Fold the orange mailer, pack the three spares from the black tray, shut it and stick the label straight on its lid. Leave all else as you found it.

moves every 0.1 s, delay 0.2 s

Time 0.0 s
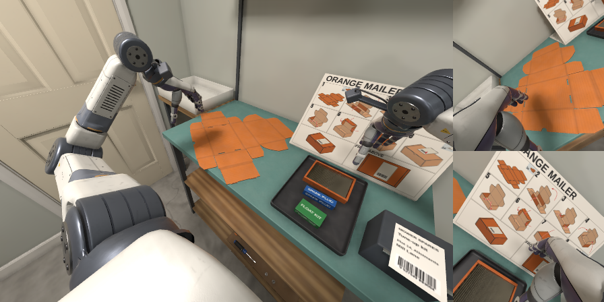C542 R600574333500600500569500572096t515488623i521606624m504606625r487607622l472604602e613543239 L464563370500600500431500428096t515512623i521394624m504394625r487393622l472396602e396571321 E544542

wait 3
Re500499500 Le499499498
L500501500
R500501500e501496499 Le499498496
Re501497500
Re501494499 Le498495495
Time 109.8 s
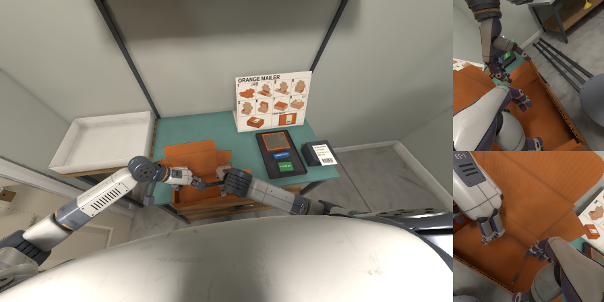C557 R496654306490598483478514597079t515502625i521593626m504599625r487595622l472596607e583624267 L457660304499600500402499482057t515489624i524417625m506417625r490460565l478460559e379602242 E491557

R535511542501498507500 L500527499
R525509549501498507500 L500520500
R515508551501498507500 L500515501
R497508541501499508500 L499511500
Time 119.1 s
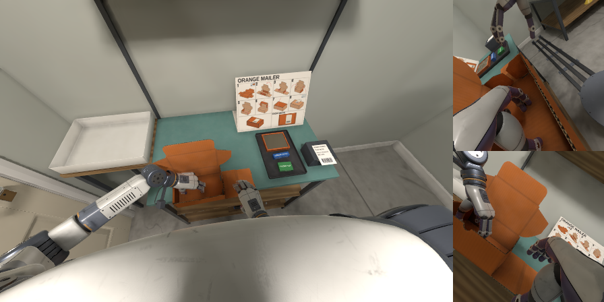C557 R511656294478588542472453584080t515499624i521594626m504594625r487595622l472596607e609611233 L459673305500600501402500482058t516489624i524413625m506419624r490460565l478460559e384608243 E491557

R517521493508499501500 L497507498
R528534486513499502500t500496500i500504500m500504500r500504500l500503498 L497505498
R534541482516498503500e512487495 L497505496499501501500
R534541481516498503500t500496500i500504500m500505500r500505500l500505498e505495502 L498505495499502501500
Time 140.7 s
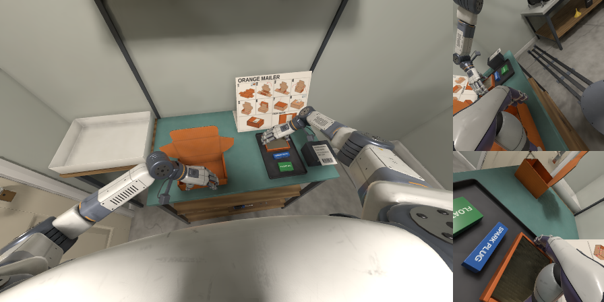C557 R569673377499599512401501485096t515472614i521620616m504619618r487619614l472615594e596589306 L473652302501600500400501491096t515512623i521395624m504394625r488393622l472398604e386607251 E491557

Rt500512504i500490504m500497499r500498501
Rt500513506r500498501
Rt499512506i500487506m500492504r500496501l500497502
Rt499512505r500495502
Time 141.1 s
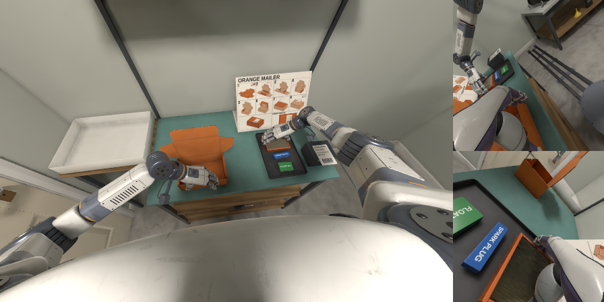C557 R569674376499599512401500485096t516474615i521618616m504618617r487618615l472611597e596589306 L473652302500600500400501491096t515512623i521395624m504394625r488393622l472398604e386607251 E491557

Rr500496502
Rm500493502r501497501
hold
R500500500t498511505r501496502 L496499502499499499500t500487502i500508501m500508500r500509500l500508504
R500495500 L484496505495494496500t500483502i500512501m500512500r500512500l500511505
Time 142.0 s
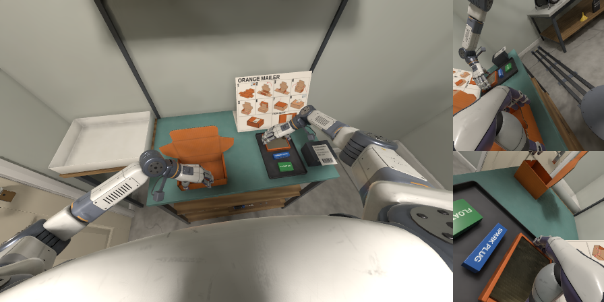C557 R569671376499599512401501485096t516475616i521618617m504618619r488618615l472608599e597588306 L467651303506600494401505484076t515497625i521408626m504405625r488404622l472409608e382605248 E491557

R469483464 L464494509489486491500t500496500i500510500m500505500r500505500
R461486455500500501500 L464495510489486491500t500496500i500504500m500505500r500505500
R460486455t497511504r500494502 L464495510490486491500t500497500i500503500
R460485456 L463496510489486491500t500501500i500501500m500501500
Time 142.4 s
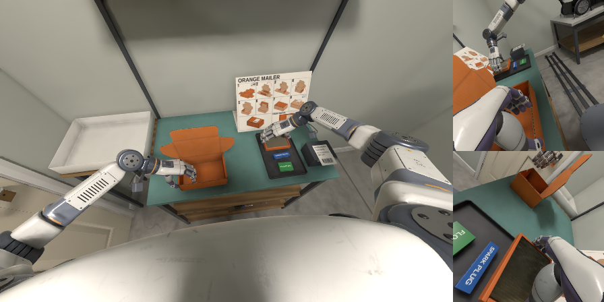C557 R563662370499599512401501485096t516475617i521618617m504618619r487618615l472608599e608582300 L453648306521596482408513464057t515490625i521418626m504418625r488417622l472418609e376599241 E491557

R459486457e513489490 L462496510489486491500t500494499i500506499m500502499
R458488458e508491495 L463497511489486491500t500499500i500501500m500501500
R456488460t497510503e503494500 L464497511489486491500t500499500
R455490462 L465498511489486491500
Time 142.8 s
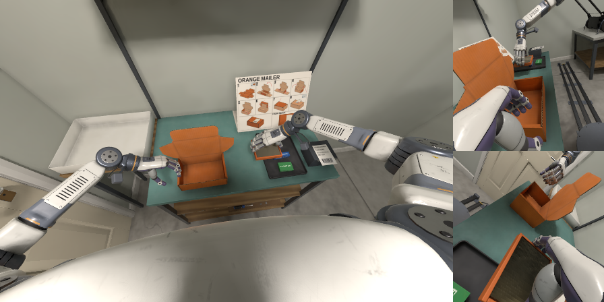C557 R547657352499599513401501486096t515475617i521618617m504618619r487617615l472608599e617578293 L439646310537589474419517444051t515487624i521421625m504420625r488420622l472418609e372595237 E491557

R453490465 L464498511489487491500i500499500
R451491466t495509503 L464498514490486491500m500499500
R449492469499499500500 L468498518490486491500
R447493476 L475499523489487491500
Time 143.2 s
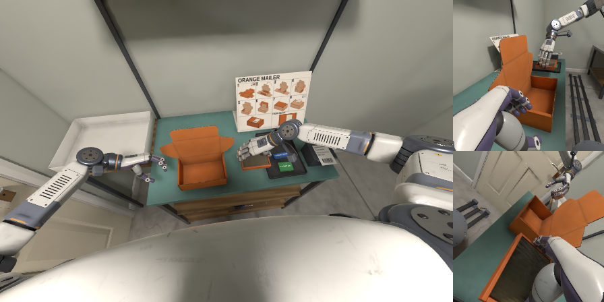C557 R529652337499599513401501486096t516476617i521619617m504618619r487618615l472608599e616577294 L425644314553579470434517427049t515486624i521421626m504421625r488420622l472418609e371594235 E491557

R443496482 L482499529489487491500
R442499491500500501500t495508503i500486506m501493502r501493503 L490500534489486491500
R441500498e455517525 L498501535489486491500
R441501501 L503501535489486491500
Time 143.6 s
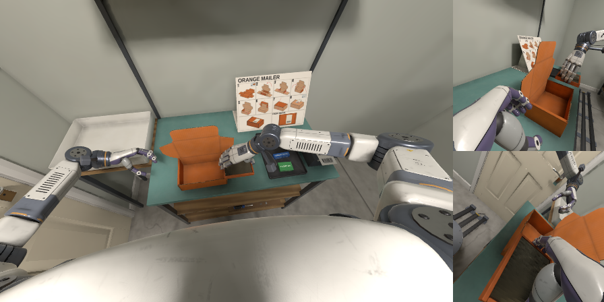C557 R508650326499599512401501485096t515475617i521619617m504618619r487618615l472608599e607583301 L415643323569566471451513414050t515486624i521421626m504420625r488420622l472418609e373596240 E491557

R440500502 L505501534490486491500
R440502502500499500500t497508502i499488504r500492503 L506501534490486492500
R448501503 L506501534490486492500e511504520
R468500501t497506502i499488505 L506501535489486491500e511503521
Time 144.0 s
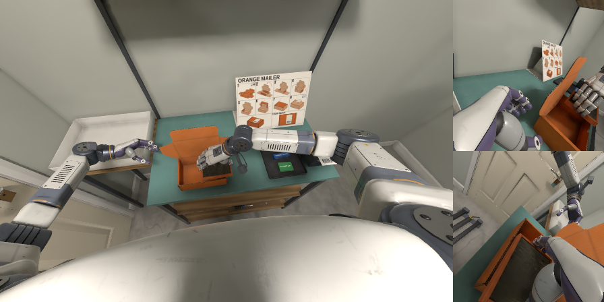C557 R483650326498599512401500485096t514475616i522618617m505618619r488617615l472608599e587590311 L416643337582552476470504405050t515486624i521421626m504420625r488420622l472418609e378600248 E491557

Rt496507502i500486506 L505501530491487492500
L505501518494492495500
L503499506498497499500
hold
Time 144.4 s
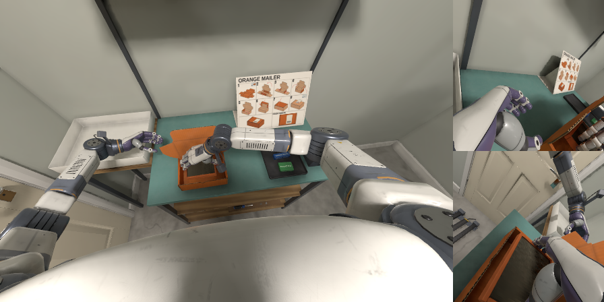C557 R470650326499599512401501484096t515475617i521619617m505618619r487618615l472608599e574592314 L419643351591539486488493401050t515486624i521421626m504420625r488420622l472418609e384602257 E491557

Rt495506502r501491504 L498500499
hold
hold
R500516502r500490504
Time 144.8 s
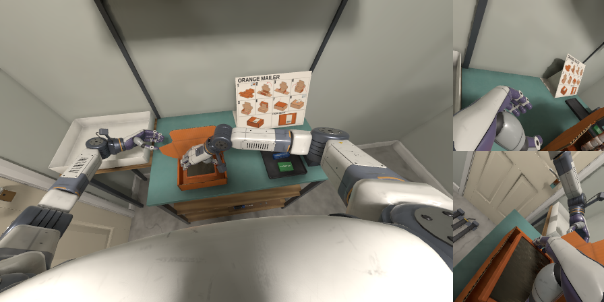C557 R470650326498599512401500484096t516475617i521619617m505618619r488618616l472608599e574593314 L419642353592538487490491401050t515486624i521421626m504420625r488420622l472418609e384602258 E491557

R500531504
R500539504
R499535503
R499533501
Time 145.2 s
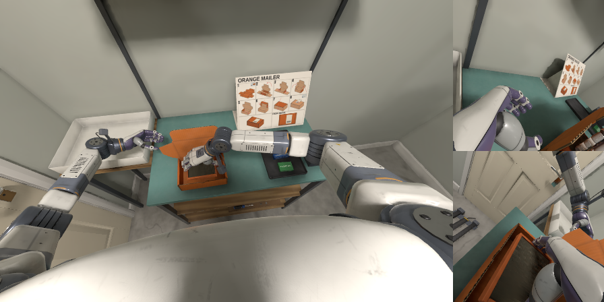C557 R469656327498599512401500484096t515475617i522618617m505618619r488617616l472608599e573595313 L418642353592538487490491401050t515486624i521421626m504420625r488420622l472418609e384602257 E491557

R500530501
R501524500t496506501i500487505m500494501r500489504e494506496
R500517500
R500509500
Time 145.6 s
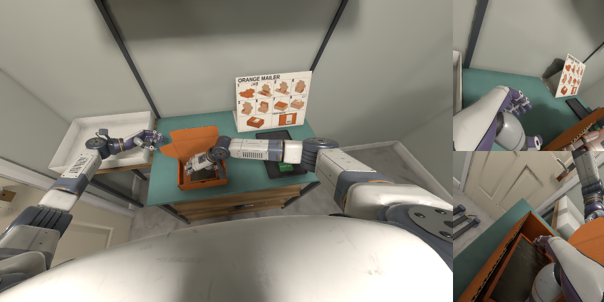C557 R469670328498599512401500484096t515475617i521618617m505618619r488617616l472608599e570600310 L419643353592538487490491401050t515486624i521421626m504420625r488420622l472418609e384602257 E491557

hold
hold
Rt495506502i500485506m500492502r501488504
hold
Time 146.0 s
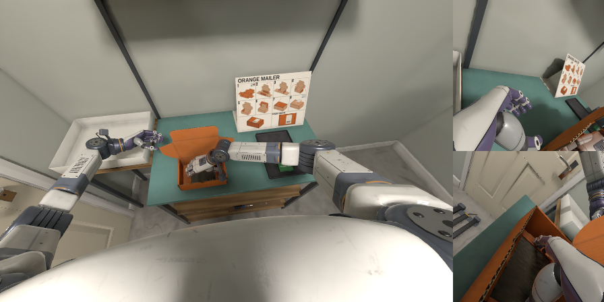C557 R469674329498599512401500484096t516476617i521619617m505618619r487617616l472608599e569601310 L418643353592538487490491401050t515486624i521421626m504420625r488420622l472418609e384602258 E491557

R500500501500500500500
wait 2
R500501500
hold
R500500500
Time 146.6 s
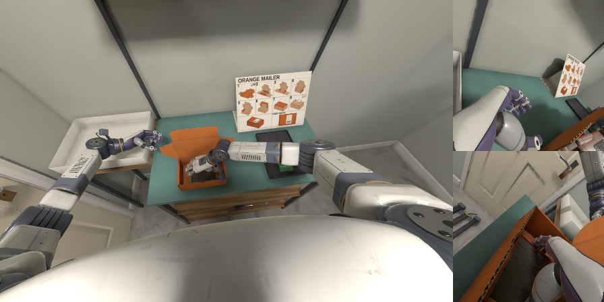C557 R469674328498599512401500484096t516475617i521618617m504618619r488617616l472608599e569601310 L419643353592538487490491401050t515486624i521421626m504420625r488420622l472418609e384602258 E491557

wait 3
Rt501505503i500489505m501495502r501492503
Rt498502501i500496502m500498501r500497501
Rt499500499i500501499m500501499r500501499l500501499
Rt504498498i500504497m500504497r500504497l500503498
Rt500496497i500505496m500505496r500504497l500505496
Rt496491491i500509492m500507493r500510491l498514488
Rt496494493i500506494m500507494r500508493
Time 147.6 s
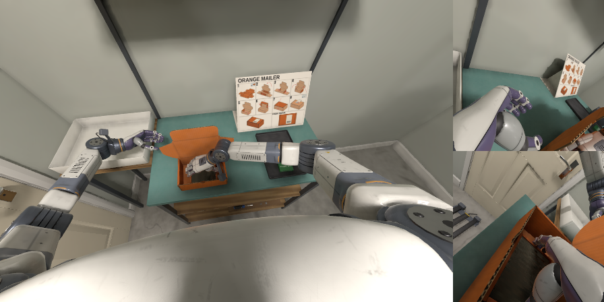C557 R469674328499599512401501484096t517473615i521621616m505619618r488619615l472609598e569601310 L419643353592538487490491401050t515486624i521421626m504420625r488420622l472418609e384602257 E491557

Rt498498496i500503497
Rm499502499
Rt500501501i500499501
R500498500
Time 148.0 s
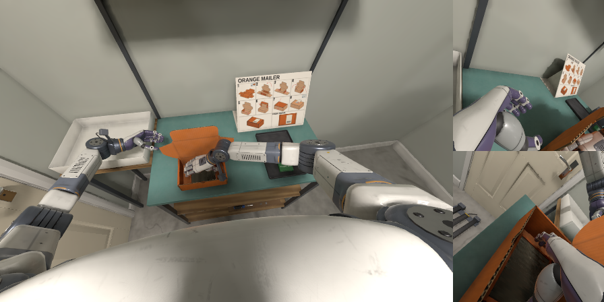C557 R469674328498599512401500484096t515466608i521628609m505628611r488628607l470622587e569601309 L419643353592538487490491401050t515486624i521421626m504420625r488420622l472418609e384602257 E491557

R500483500
R501464500
R500451500
R503451500t500502502i500495504m500495504r500496504l502495505
R520465502499501500500t500509508i500488510m500487510r500488509l502489511
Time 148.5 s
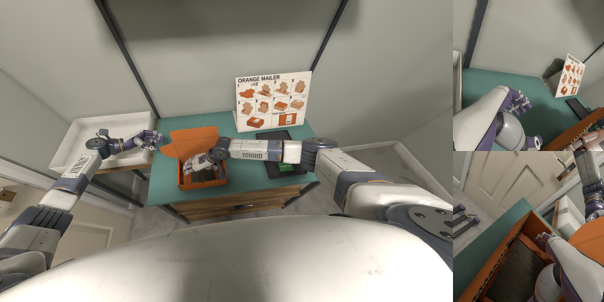C557 R469667328498599512401500484096t515467609i521627610m504628611r488628607l470622587e571599311 L419643353592538487490491401050t515486624i521421626m504420625r488420622l472418609e384602257 E491557

R542484504498501500500t500512508i500488509r500488509l501488510
R557496505497501499500t500510506i500486509m500487508r500487508l500488509
R560498506t500506503i500484507m500487506r500488507l500490507e549483486
R559498505498501500500t500503502i500486505m500487504r500489505l500491506e546482484
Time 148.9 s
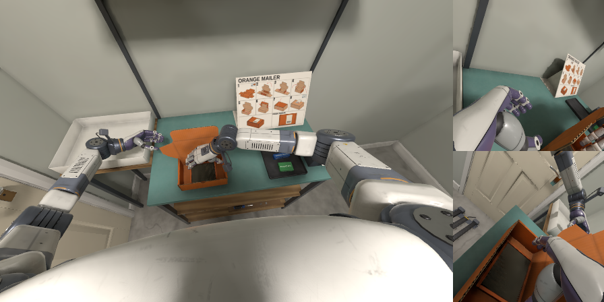C557 R477653329498599512401500485096t515474615i521617618m504617619r488618615l472612597e581592312 L419643353592538487490491401050t515486624i521421626m504420625r488420622l472418609e384602257 E491557

R558500505498501500500t500503502i500495502m500489502r500489503l500497502
R558501505497501499500t500506504i500498501m500496501r500497501l500497501
R557502504497501499500t500508504i500498500m500497500r500496500
R558504504t500511504m500499500
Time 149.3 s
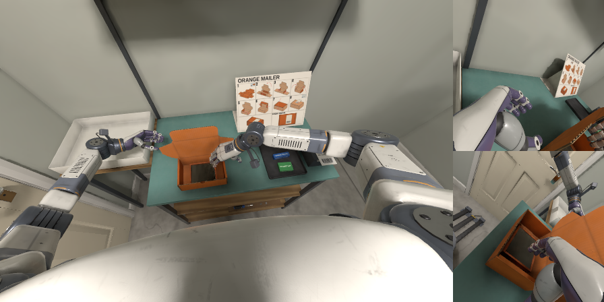C557 R501652331498600509401500486096t515481619i521602625m504602625r488604621l472601604e600586305 L418643353592538487490491401050t515486624i521421626m504420625r488420622l472418609e384602257 E491557

R558504504498501500500t500504501i500496501m500497500
R559505504498501499500t500501500i500499500m500499500l500505498
R559505505498502499500t500503501l501499501
R558506505498501499500i500501500m500501500l501497502e522484478
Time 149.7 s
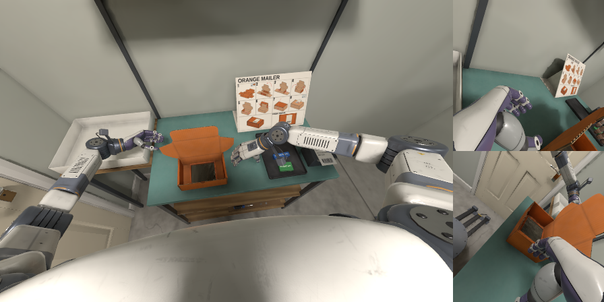C557 R524653332499600506401500487093t515491624i521599625m504599625r488600622l472599604e614580295 L419643353592538487490491401050t515486624i521421626m504420625r488420622l472418609e384602257 E491557

R557505505498501500500l500497501e518484481
R558505506497501499500
R558506506t500501500
R558506506498501499500
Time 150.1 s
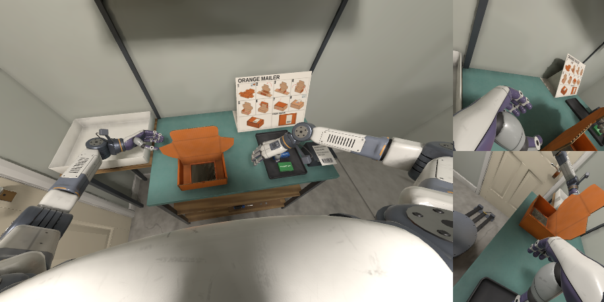C557 R548655334500600504401500489091t515493624i521599625m504599625r488600622l472599605e624573286 L419643353592538487490491401050t515486624i521421626m504420625r488420622l472418609e384602257 E491557

R556506505498501500500
R537503504
R516501502
hold
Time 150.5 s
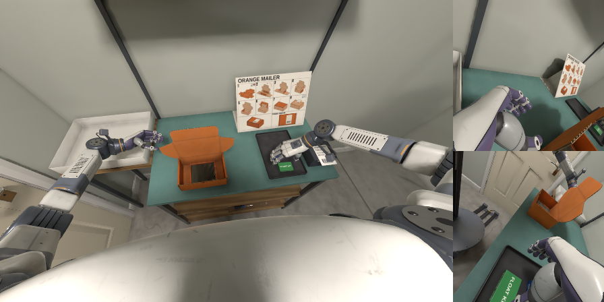C557 R571657336500600500400500490090t515494625i521599626m504599625r488600622l473596606e628570280 L419643353592538487490491401050t515486624i521421626m504420625r488420622l472418609e384602257 E491557

hold
hold
hold
R499515500500501500500r500499500
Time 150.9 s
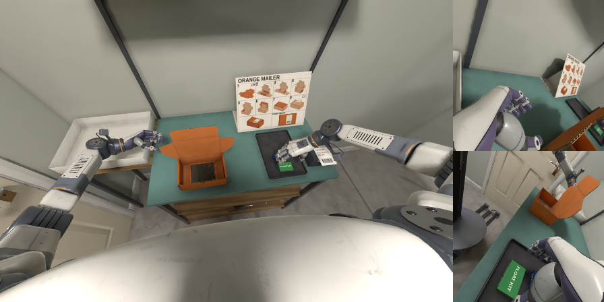C557 R575658337500600500400500490090t515494625i521599626m504599625r488600622l473596606e629570279 L419643353592538487490491401050t515486624i521421626m504420625r488420622l472418609e384602257 E491557

R499529500t500505501i500498500m500498500
R499533500t501500500i499500500m500499500
R500527500t500504501i500499500m500498500
R500520500t500499499m501500500e494508506
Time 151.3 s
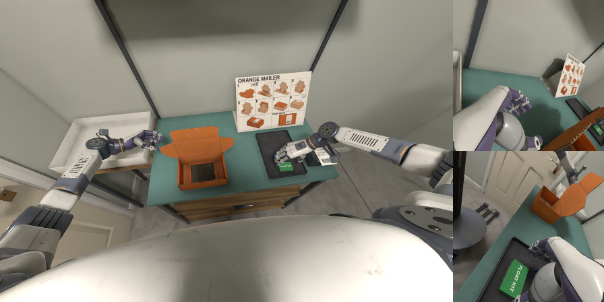C557 R575663337500600500400500491089t515495625i521599626m504599625r488599621l473596606e627573280 L419643353592538487490491401050t515486624i521421626m504420625r488420622l472418609e384602258 E491557

R500515499m500501500
R500508500t500498499m500501500
hold
Ri500501500
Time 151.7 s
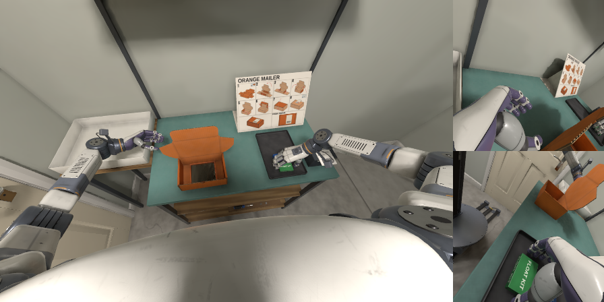C557 R575672337500600500400500491086t515497625i521598626m504598625r488599621l473596606e624577282 L419643353592538487490491401050t515486624i521421626m504420625r488420622l472418609e384602257 E491557

hold
hold
Rt500513500i500489500m500488500r500488500l500489503
Rl500489503
Rt500512500i500490499m500488500r500488500l500494502
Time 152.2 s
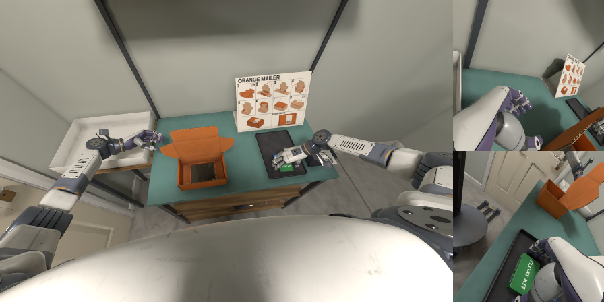C557 R575673337500600500400500491087t515496624i521598626m504598625r488599622l473596607e624577282 L419643353592538487490491401050t515486624i521421626m504420625r488420622l472418609e384602257 E491557

Ri500497500m500495500r500495500l499501499
Rt500505500i499500500m500499500r500499500l499503498
Rt500513500i500497501m500499500r500499500
Rt500521498i500492500m500496499r500498500l499503498
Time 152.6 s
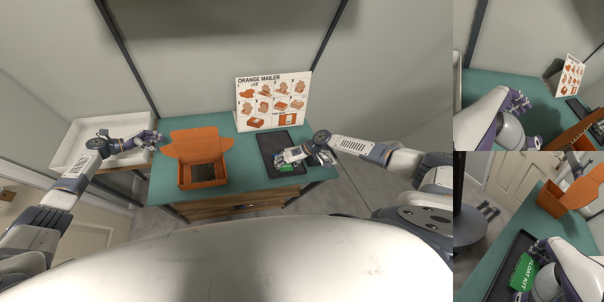C557 R575673337500600500400500491067t516506624i521588625m504587625r488587622l473583611e624577282 L419643353592538487490491401050t515486624i521421626m504420625r488420622l472418609e384602257 E491557

Rt500521498i500490500m500494499
Rt500521498i500489500m500492499l499502498
Rt499520498i500488499
Ri500488500
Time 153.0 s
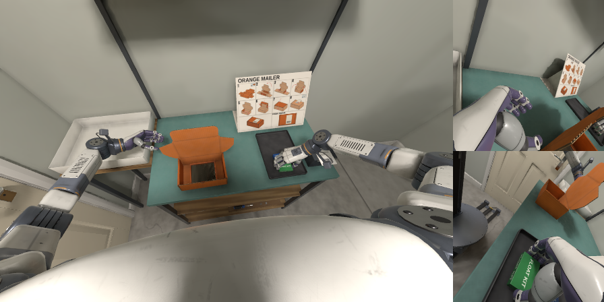C557 R575673337500600500400500491064t516509624i521588626m504588625r488588622l473583611e624577282 L419643353592538487490491401050t515486624i521421626m504420625r488420622l472418609e384602257 E491557

Ri500489500
hold
R500499500
R500494500
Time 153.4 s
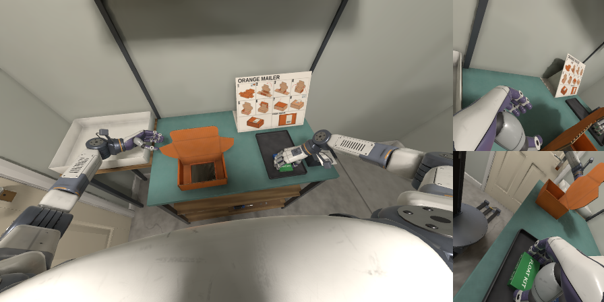C557 R575673337500600500400500491064t515509624i521588626m504588625r488588622l472585609e624577282 L419643353592538487490491401050t515486624i521421626m504420625r488420622l472418609e384602257 E491557

R500488500
R500479501
R496473500
R477476497
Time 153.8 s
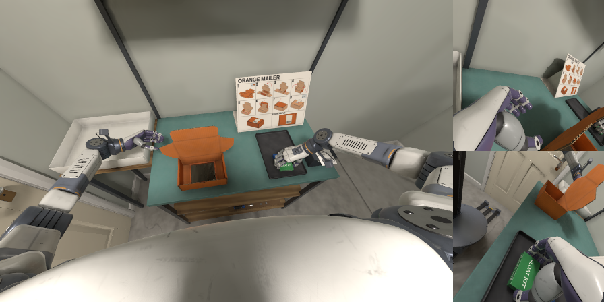C557 R575670337500600500400500491064t515509624i521588626m504588625r488588622l472585609e625576282 L419643353592538487490491401050t515486624i521421626m504420625r488420622l472418609e384602257 E491557

R456483493
R443487492
R441488492e491504515
R442488492
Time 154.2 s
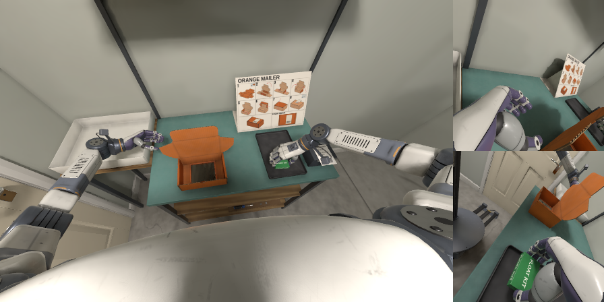C557 R563661335500600500400500491064t515509624i521588626m504588625r488588622l472585609e626573282 L418643353592538487490491401050t515486624i521421626m504420625r488420622l472418609e384602258 E491557

R442487492500499500500
R443486491
R442486490500498501500
R443485490e477508525
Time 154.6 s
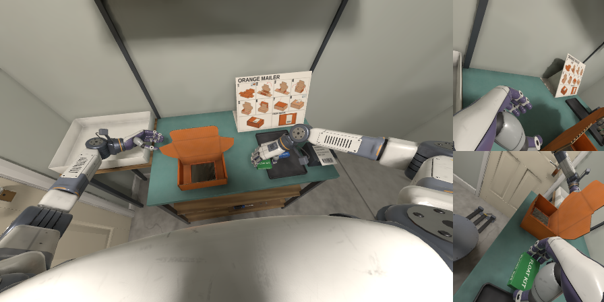C557 R540656332501600500400501490064t515509624i521588626m504588625r488588622l472585609e622575288 L419643353592538487490491401050t515486624i521421626m504420625r488420622l472418609e384602257 E491557

R444486490500499500500
R443487493500499500500
R442490494500498500500
R440493497
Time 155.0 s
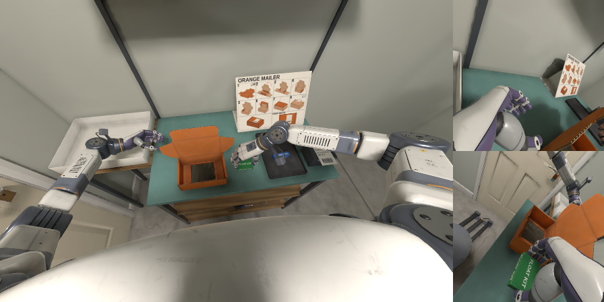C557 R517650328501600500401501489064t515509624i521588626m504588625r488588622l472585609e613578298 L419643353592538487490491401050t515486624i521421626m504420625r488420622l472418609e384602257 E491557

R441497499500499500500
R440501501500499501500
R440502503500498501500e448510522
R441503504
